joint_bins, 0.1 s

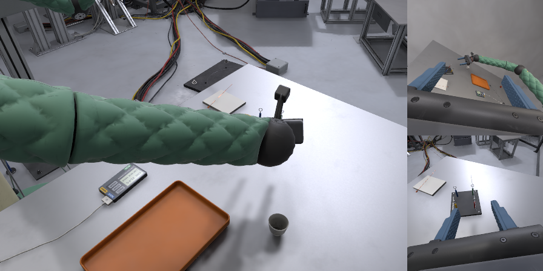R joints 96 57 -123 73 -4 41 -109, 941 -461 118, 44 75 -50, 90 -40 18, 60. L joints 37 40 -13 123 -84 54 5, 708 159 450, 36 -93 -7, -84 -36 40, 110. Torso joints 729. Camera 670 -1013 615, 11 74 -66, 98 -19 -5

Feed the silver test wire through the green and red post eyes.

129 129 128 129 127 128 129 140 128 128 128 128 128 128 128 255 128
